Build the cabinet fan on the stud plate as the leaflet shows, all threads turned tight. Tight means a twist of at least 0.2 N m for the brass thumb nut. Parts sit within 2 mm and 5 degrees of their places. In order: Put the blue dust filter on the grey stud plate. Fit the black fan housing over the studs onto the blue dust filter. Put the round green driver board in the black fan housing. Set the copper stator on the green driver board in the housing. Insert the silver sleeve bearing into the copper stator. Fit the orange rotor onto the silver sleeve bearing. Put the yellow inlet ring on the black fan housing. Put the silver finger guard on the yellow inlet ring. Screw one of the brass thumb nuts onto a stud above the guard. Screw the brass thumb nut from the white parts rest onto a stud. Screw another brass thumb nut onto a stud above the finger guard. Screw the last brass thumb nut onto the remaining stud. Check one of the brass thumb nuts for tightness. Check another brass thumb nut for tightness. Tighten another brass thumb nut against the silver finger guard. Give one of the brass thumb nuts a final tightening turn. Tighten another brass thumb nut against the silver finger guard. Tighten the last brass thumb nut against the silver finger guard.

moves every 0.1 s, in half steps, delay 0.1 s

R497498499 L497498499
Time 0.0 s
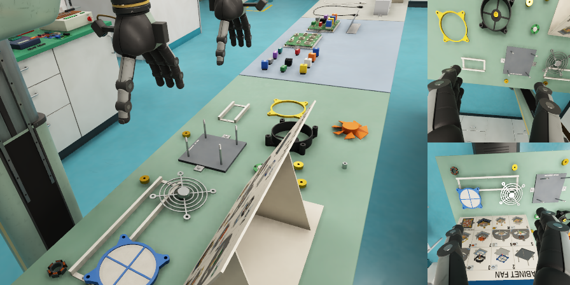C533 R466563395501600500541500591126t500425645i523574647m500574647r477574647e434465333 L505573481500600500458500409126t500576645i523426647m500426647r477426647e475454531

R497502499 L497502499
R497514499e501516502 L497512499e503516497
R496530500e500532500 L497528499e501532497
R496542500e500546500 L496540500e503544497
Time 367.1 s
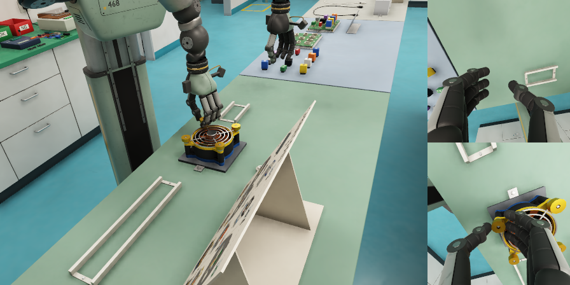C533 R484621476502600498573497432023t500478645i523518647m500519647r477518647e442490451 L547600540500600500427500431034t500527645i523475647m500475647r477475646e546514611

Rt500516493i500494497m500493497r500494497
Rt500521491i500490496m500489496r500491497
R498498501499510498500m500489496
R499498498499528498500m500487496r500495499
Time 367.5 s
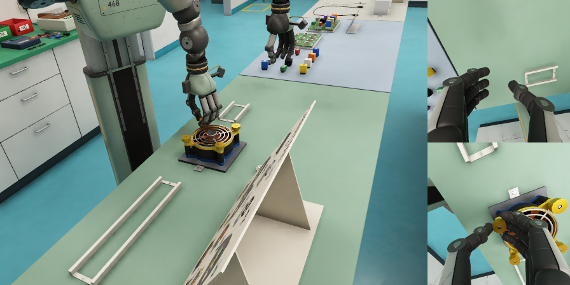C533 R483621476502600498572497431020t500482644i523511644m500520646r477511644e442490451 L547600540500600500427500431034t500527645i523475647m500475647r477475646e546514611

R501498497500556500500i500497499m500485495r500497499
R503498497500586500500t500516493i500498500m500484495
R503498497497604499500t500516494
R502498495497610499500t500515494m500485495
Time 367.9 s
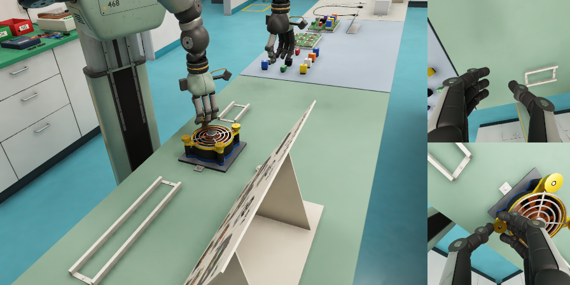C533 R483621477501600497532497405019t500483644i523507643m500520646r477508643e441493448 L547600540500600500427500431034t500527645i523475647m500475647r477475646e546514611

R500498496498614501500t500514495i500501501m500485496r500500501
R500498496498614501500t500513495m500486496r500501501
R500498496498614501500
R498498494497614499500t500511496i500502501m500487496r500501501
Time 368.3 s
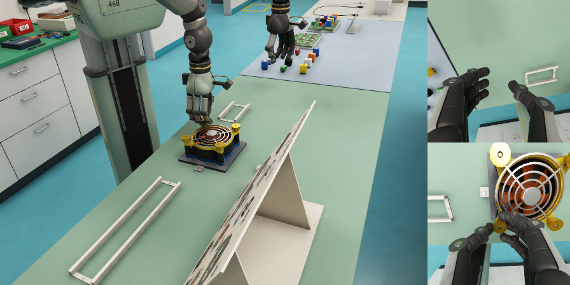C533 R484621477498600497452496413019t500483644i523508644m500520647r477508644e440500443 L547601540500600500427500431034t500527645i523475647m500475647r477475646e547514611

R498498494499610498500t500510496r500502500e493530481
R498500494500614500500t500509497i500502501m500488497r500502501
R497500497498612501500t500508497i500502500m500489496r500502500
R497498497498612501500i500502500
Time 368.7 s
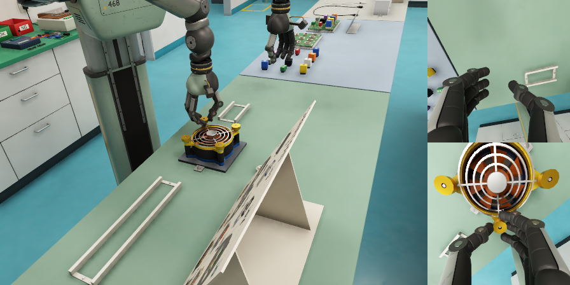C533 R484621476497600500403497476019t500483644i523509645m500520647r477510644e438507438 L547600540500600500427500431034t500527645i523475647m500475647r477475646e547514611

R497500497498612501500t500507497r500502500
R495500498500610500500t500508497
R496498500500610500500e487528484
R496498500498610501500t500510497i500499500m500487496r500499500
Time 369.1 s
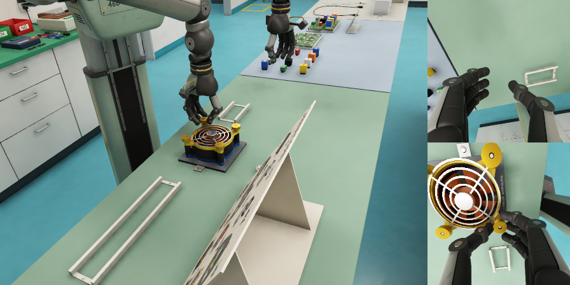C533 R484621476497600502417496556019t500483644i523511645m500520647r477511644e435515433 L547601540500600500427500431034t500527645i523475647m500475647r477475646e546514611

R496500501498610501500t500511496r500498500
R496498501500608500500t500512496i500498500m500486496e489516489
R496498501500610500500r500498500e493500494
R496498501500612500500t500510497
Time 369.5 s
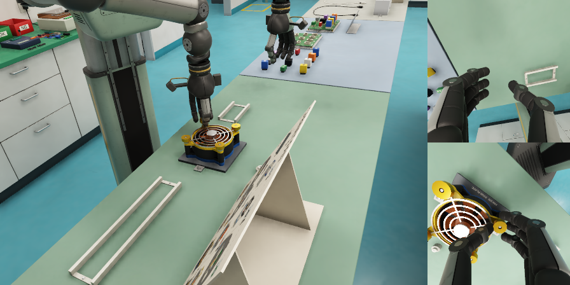C533 R484621475499600504485496599019t500483644i523510645m500520647r477510644e432520431 L547601540500600500427500431034t500527645i523475647m500475647r477475646e546514611

R497498503500610500500t500509497m500487496r500501500
R497500503500610500500t500507497i500501500m500489496e499506498 Le501500497
R499500503498612501500t500506498i500502501m500490497r500502501e503498501
R499498503498610501500t500505498i500503501m500491497r500502501e502504499
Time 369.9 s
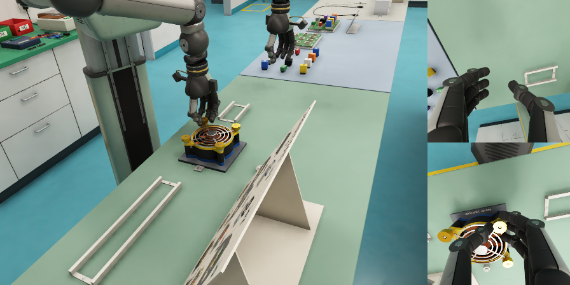C533 R483621475502600503563497578019t500483645i523510645m500520647r477510644e431522429 L547600540500600500427500431034t500527645i523475647m500475647r477475646e546515611

R499500503500612500500m500490497e503496503
R499500503499610498500
R499500503497610499500t500508498e507506506
R499500503500612500500t500509497i500499500e507498506
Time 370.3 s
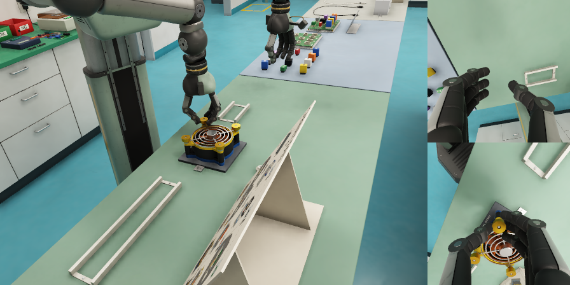C533 R483621476503600500600497507019t500481645i523512645m500518647r477512645e431522430 L547601540500600500427500431034t500527645i523475647m500475647r477475646e547514611

R499498503500588500500i500499499r500499499 Le501502497
R498498501500542500500
R500500500m500490497
hold
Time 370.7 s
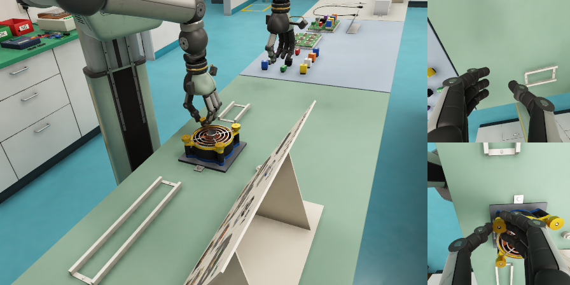C533 R483621476503600499591497458019t500481645i523511645m500519647r477511644e432521430 L547600540500600500427500431034t500527645i523475647m500475647r477475646e546515611

hold
R500498500499494498500t500505498m500495498
R500498500499490498500t500501500m500500501
R500500500500480500500t500499500i500501500m500501500r500501500
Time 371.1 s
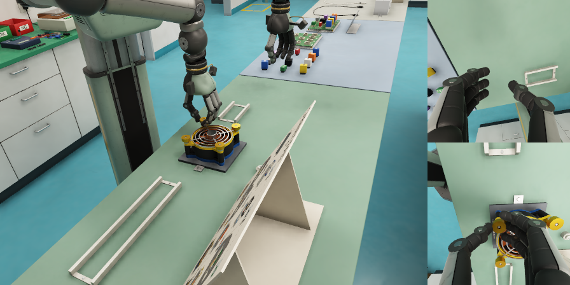C533 R483621476503600499591496460020t500481645i523511645m500519647r477510644e432522430 L547600540500600500427500431034t500527645i523475647m500475647r477475646e546515611

R498500501500466500500m500501500
R497500499500434500500t500499499i500502500m500501499r500502500
R497498499500404500500i500502500m500501499r500502500
R499498498502390499500t500496500i500506501m500505500r500506501e501472504
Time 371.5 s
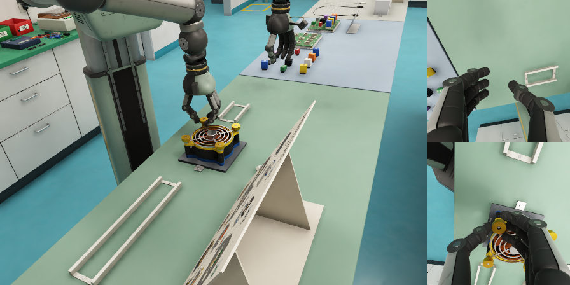C533 R483621476503600500600497496024t500479645i523512645m500521647r477512644e432520430 L547601540500600500427500431034t500527645i523475647m500475647r477475646e546515611

R497498499502390499500t500495500i500509501r500509501
R497498499500388500500t500495500i500509501m500502500r500509501
R497498499500386500500t500498500i500506501r500507501e509470511
R497498499502388499500i500504501r500504501
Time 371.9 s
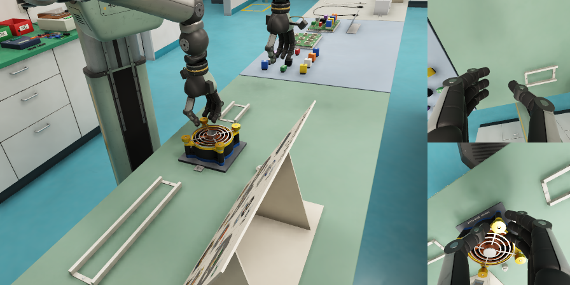C533 R484621476502600502571497571032t500474645i523521646m500524647r477520645e433515431 L547600540500600500427500431034t500527645i523475647m500475647r477475646e546515611

R498498501502390499500e511468517
R498500501502388499500
R498498501500388500500
R498498501500388500500e517466526
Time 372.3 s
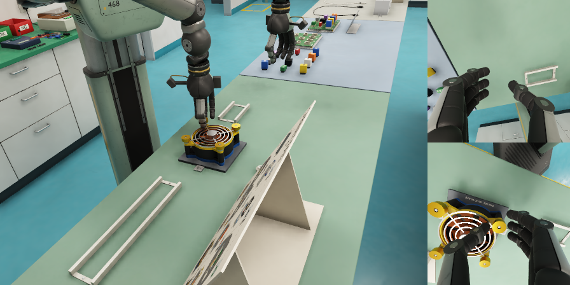C533 R484621476499600504496496600032t500474645i523523646m500524647r477523646e435508435 L547601540500600500427500431034t500527645i523475647m500475647r477475646e546515611

R500498500502388499500
R500498500502388499500
R498498501502388499500e517468532
R496498500501388497500
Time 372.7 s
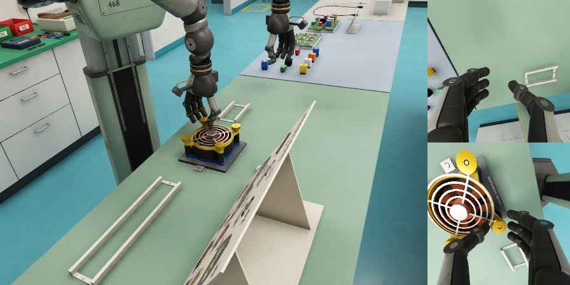C533 R484621476497600502423496563032t500474645i523523646m500524647r477523646e438501440 L547601540500600500427500431034t500527645i523475647m500475647r477475646e546515611

R496498501499392498500e513486521
R498498501500390500500e507502508
R498500501502388499500e507506506
R496500501502390499500e503504503
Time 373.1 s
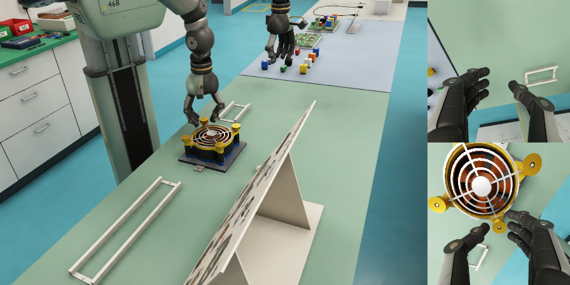C533 R484621476496600499401496487032t500474645i523523646m500524647r477523646e441497445 L547601540500600500427500431034t500527645i523475647m500475647r477475646e547515611

R496498501500388500500e504500505
R496498501500388500500e503502501
R496498501502388499500
R496500501502388499500e501498504
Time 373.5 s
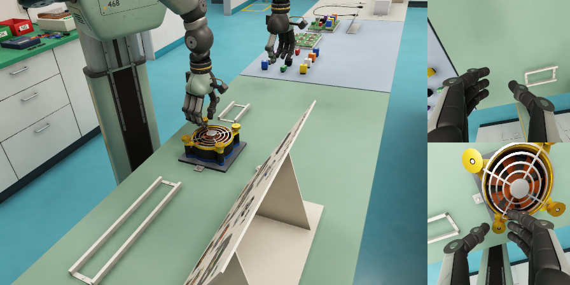C533 R484621476498600497444496417032t500474645i523523646m500524647r477523646e441497445 L547600540500600500427500431034t500527645i523475647m500475647r477475646e546515611

R496498500500390500500
R496498500502390499500e497498497
R497498499502390499500
R496500500502388499500
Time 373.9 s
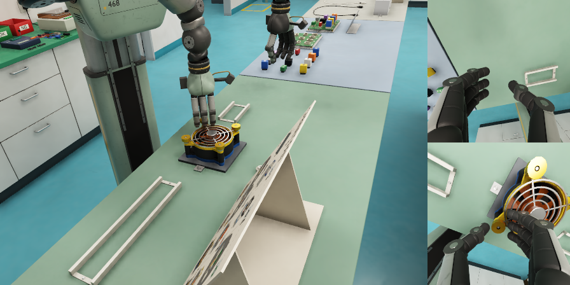C533 R484621476500600497522497402032t500474645i523523646m500524647r477523646e441495446 L547600540500600500427500431034t500527645i523475647m500475647r477475646e547515611

R496498500499396498500
R498498501499436498500
R498498501500478500500
hold
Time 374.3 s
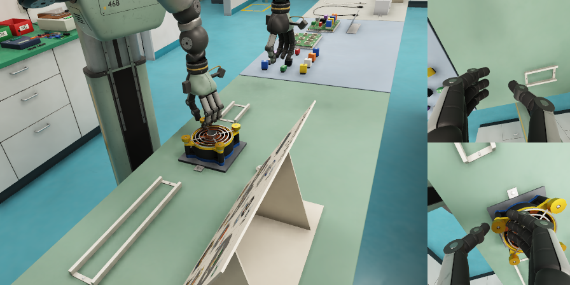C533 R484621476503600497574496432032t500474645i523523646m500524647r477523646e442491449 L547601540500600500427500431034t500527645i523475647m500475647r477475646e546515611

hold
Rt500503500i500497500m500496500r500497500
Rt500505500i500495500m500495500r500496500
Rm500495500
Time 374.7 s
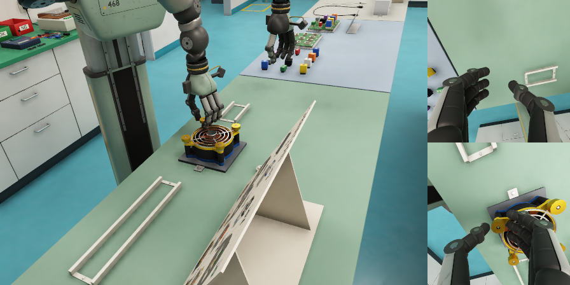C533 R484621476502600497574496432029t500475645i523522646m500522647r477522646e442491449 L547601540500600500427500431034t500527645i523475647m500475647r477475646e547515611

Rt500505500i500495500m500495500r500496500
Rt500505500i500496500m500495500r500496500
Rt500501500i500501500m500499500r500501500
Rt500508497i500498499m500496498r500498499
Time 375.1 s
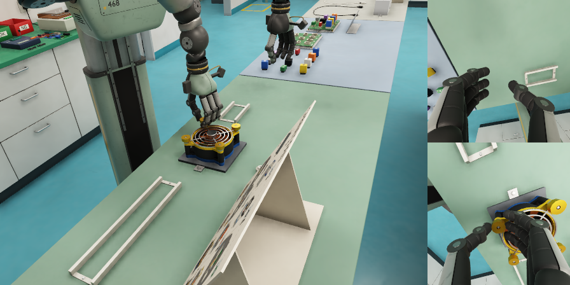C533 R484621476502600497574496432022t500479645i523517646m500519647r477517646e442491449 L547600540500600500427500431034t500527645i523475647m500475647r477475646e547515611

Rt500515494i500494498m500491497r500494498
Rt500520491i500490497m500488496r500491497
Rm500488496
R499498498500510500500t500519492i500494498m500485495r500494498
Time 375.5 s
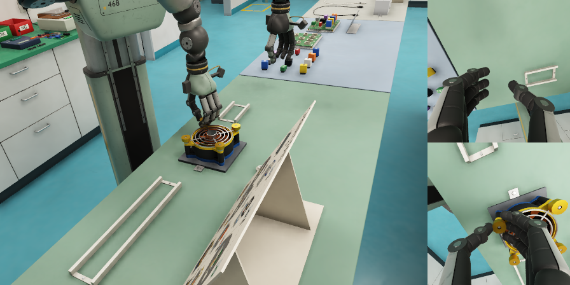C533 R483621476502600498574497432019t500482644i523511644m500519647r477512644e442491449 L547600540500600500427500431034t500527645i523475647m500475647r477475646e547515611

R501498497500528500500t500517493
R501498497500558500500r500498500
R501498497499588498500t500515494i500500501m500485495r500500501
R501498497499606498500t500514495i500501501r500501501
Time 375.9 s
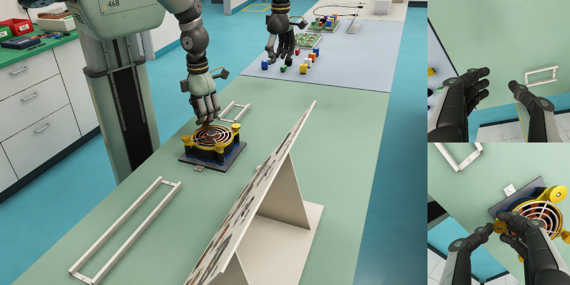C533 R483621477501600497550497414019t500483644i523507643m500520647r477508643e441493448 L547600540500600500427500431034t500527645i523475647m500475647r477475646e547515611

R500498496498612501500t500513496i500502501m500486496r500502501
R500498496498612501500t500512496m500487496
R499498496498612501500t500511496i500502501r500502501
R499498496500612500500t500510497i500502501m500489497r500502501
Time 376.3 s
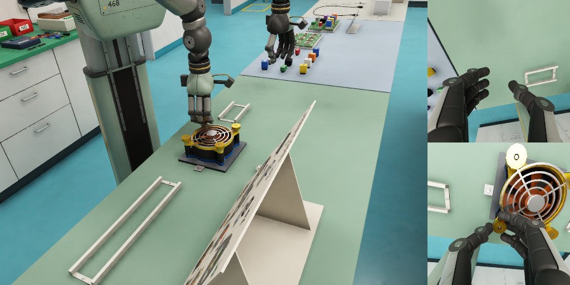C533 R484621477499600497472496404019t500482645i523508644m500519647r477509644e440500443 L547601540500600500427500431034t500527645i523475647m500475647r477475646e547515611

R499498496500616500500t500509497i500502501r500503501
R499500496498612501500t500508497i500502500
R499500496498612501500t500507497i500502500m500490497e494530485
R497498497497612499500i500502500r500502500
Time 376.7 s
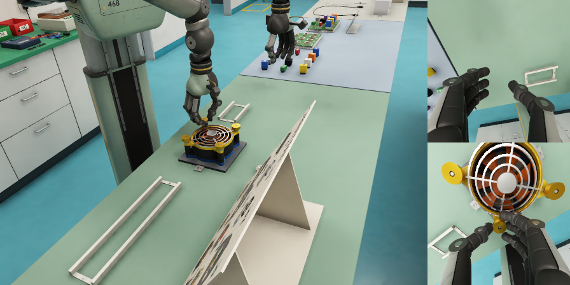C533 R484621476497600499410496457020t500482645i523510645m500520647r477512645e438508438 L547600540500600500427500431034t500527645i523475647m500475647r477475646e547515611

R497500499498610501500t500506498
R497500499500610500500t500508497r500501500
R497498499500610500500t500510497i500499500m500489497r500499500
R496498500498610501500t500510496m500488496r500498499
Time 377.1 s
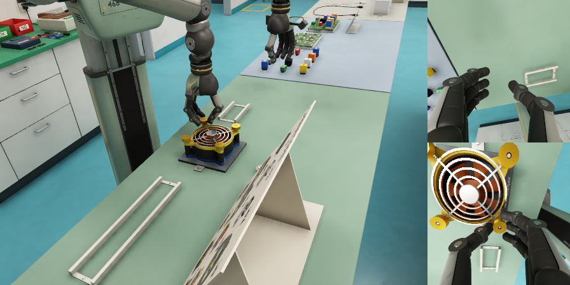C533 R484621476497600502408497538020t500482645i523512645m500520647r477513645e436514434 L547601540500600500427500431034t500527645i523475647m500475647r477475646e547515611

R496500500498612501500t500511496i500498500m500487496e488530487
R496500501500610500500r500498500e494506496
R496498501500610500500t500509497e493500494
R496498501498610501500
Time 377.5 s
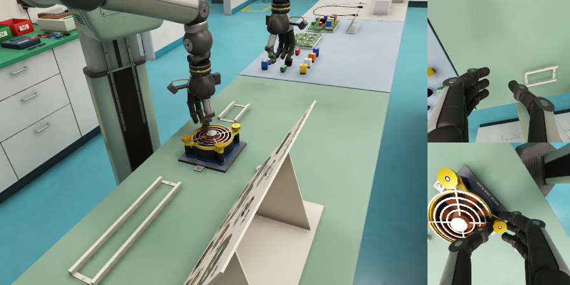C533 R484621475499600503465496594020t500482644i523510645m500520647r477511645e433519431 L547600540500600500427500431034t500527645i523475647m500475647r477475646e546515611

R496500501498612501500e496506495
R496498501500610500500t500508497i500501500m500489496r500501500e494500496
R497498503499610498500t500507498m500490497 Le501500497
R499498503500612500500r500502500e496514495
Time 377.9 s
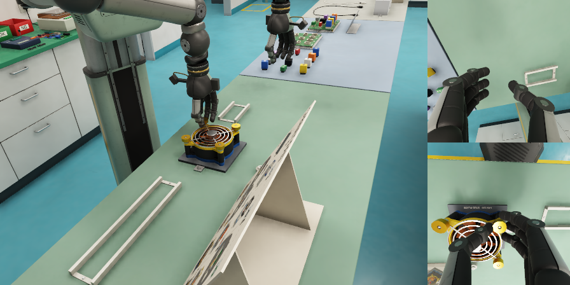C533 R483621476501600503546497589019t500482645i523510645m500519647r477511645e431520430 L547601540500600500427500431034t500527645i523475647m500475647r477475646e546515611

R498498501500612500500m500491497e500500500
R498498501498612501500e503502503 Le502498499
R498498501498612501500t500506498m500492498e506496504
R498500501500610500500e507496508
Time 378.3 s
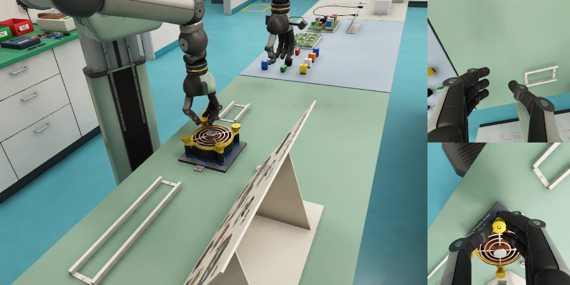C533 R483621476503600501597497526019t500481645i523511645m500518647r477512645e431522429 L547600540500600500427500431034t500527645i523475647m500475647r477475646e546516611

R498500501500610500500
R498500501500586500500
R498500501499542498500
hold
